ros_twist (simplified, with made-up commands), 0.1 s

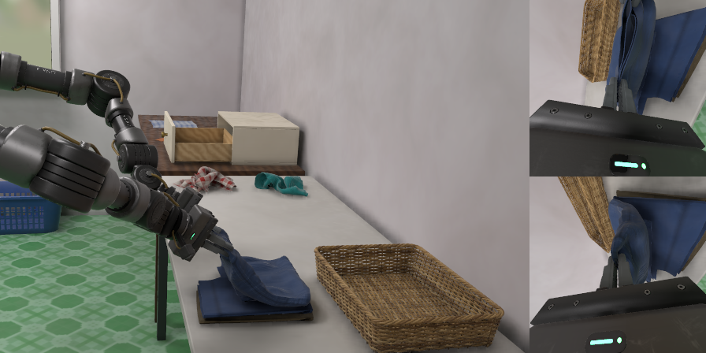R 711 -87 167, 81 28 -51, -53 0 -85, 5. L 701 40 162, 82 -27 -50, -52 0 -85, 5. Base. Camera 508 -1363 666, 21 95 -24, 98 -20 6

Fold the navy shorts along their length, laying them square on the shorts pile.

right_twist: {linear: {x: 0.061, y: -0.006, z: 0.081}, angular: {x: 0.03, y: 0.12, z: 0.01}}
right_gripper: {position: 0.004}
left_twist: {linear: {x: 0.063, y: -0.007, z: 0.084}, angular: {x: -0.05, y: 0.15, z: -0.01}}
left_gripper: {position: 0.005}
cmd_vel: {linear: {x: 0.000, y: 0.000}, angular: {z: 0.00}}
